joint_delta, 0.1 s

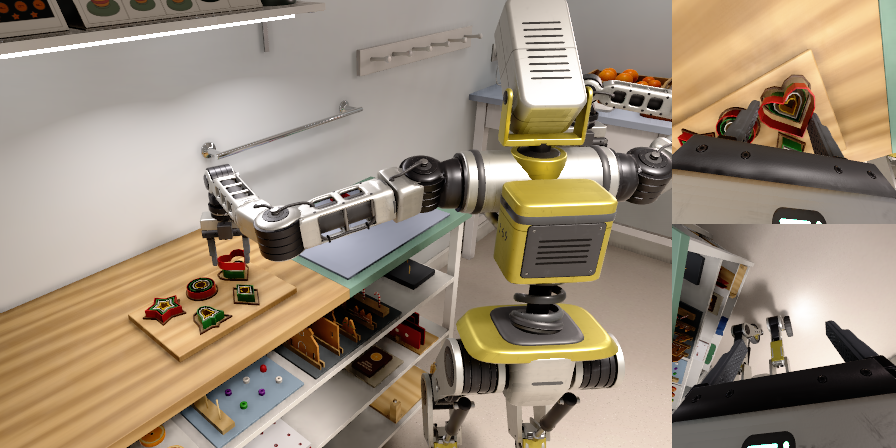R joints 113 61 -93 125 -71 97 -115, 336 -224 201, 0 0 -100, 0 -100 0, 110. L joints 108 116 -104 88 -98 92 -23, 191 647 63, 0 1 -100, 7 -100 -1, 66. Torso joints 350. Base. Camera -902 410 722, 88 -2 -47, -3 -100 -3

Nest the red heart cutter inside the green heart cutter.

L499500493499501492500494 B500500500
